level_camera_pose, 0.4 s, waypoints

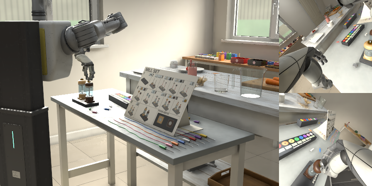R -316 356 2059, 0 100 0, 65 0 -76, 20, tips 16 33 134, 26 69 136, 7 68 134, -11 46 61. L -442 308 2359, 0 100 -3, -99 0 -15, 61, tips 12 -12 134, 25 -89 135, 7 -89 135, -11 -44 71. Base. Camera 529, 0 22 98, 100 0 0
R421589765500600500565500424020t500500500i500500500m500500500r500500500 L389577840500600497401500485061t500500500i500500500m500500500r500500500 B500500500

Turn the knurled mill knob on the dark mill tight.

R421589764500600500488500401005t500511497i499493498m500497499
